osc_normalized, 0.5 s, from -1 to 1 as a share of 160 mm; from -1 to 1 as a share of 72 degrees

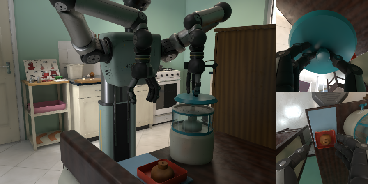R 405 -148 1053, 0 0 -100, 0 100 0, 60, tips 0 -40 145, 23 40 146, 0 38 147, -23 40 146. L 429 117 1063, 1 1 -100, 83 -56 0, 25, tips 0 25 145, 23 -36 147, 0 -18 146, -23 -36 147. Base. Camera 1180 -646 1252, -84 51 -18, 52 85 0

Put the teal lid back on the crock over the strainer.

[0.002, 0.001, -0.001, 0.000, 0.000, 0.000, 0.05, 0.000, 0.000, 0.000, 0.000, 0.000, 0.000, 0.000, 0.000, 0.000, 0.000, 0.000, 0.000, -0.022, -0.052, -0.129, 0.000, 0.000, 0.000, 0.83, 0.000, 0.000, 0.000, 0.000, 0.000, 0.000, 0.000, 0.000, 0.000, 0.000, 0.000, 0.000, 0.000, 0.000, 0.000]
